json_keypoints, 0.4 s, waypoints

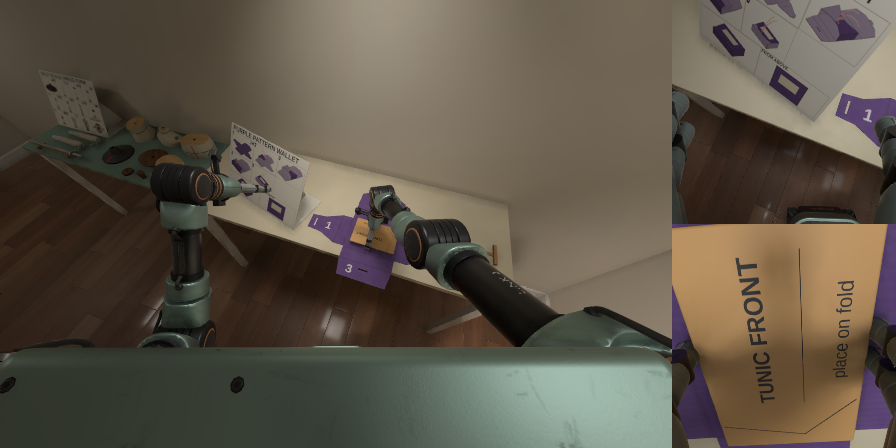R 593 -149 22, 0 0 -100, 93 -36 0, 115, tips 0 -68 146, 12 64 147, -12 64 147. L 548 269 342, 64 0 -77, 0 -100 0, 126, tips 0 75 145, 12 -74 147, -12 -74 147. Base. Head 0 57. Camera 125 1 816, 54 0 -84, 0 -100 0
{"right": {"points": [593.3, -148.6, 142.1, 530.1, -124.3, 22.1, 656.3, -173.0, 22.1], "thumb": [0.0, -68.4, 146.0], "index": [11.5, 63.6, 146.7], "middle": [-11.5, 64.3, 147.1]}, "left": {"points": [471.2, 268.6, 434.7, 547.6, 195.6, 342.1, 547.7, 341.7, 342.3], "thumb": [0.0, 75.1, 145.4], "index": [11.5, -74.1, 146.5], "middle": [-11.5, -74.1, 146.5]}, "base": [0.0, 0.0, 0.000], "head": [-0.001, 0.993]}

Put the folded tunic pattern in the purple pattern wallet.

{"right": {"points": [593.0, -149.1, 140.6, 536.7, -127.6, 20.7, 648.9, -170.9, 20.6], "thumb": [0.0, -53.6, 148.7], "index": [11.5, 49.8, 148.7], "middle": [-11.5, 53.0, 149.1]}, "left": {"points": [471.2, 268.5, 434.6, 547.6, 195.5, 342.0, 547.8, 341.6, 342.2]}, "base": [0.1, -0.1, 0.000]}
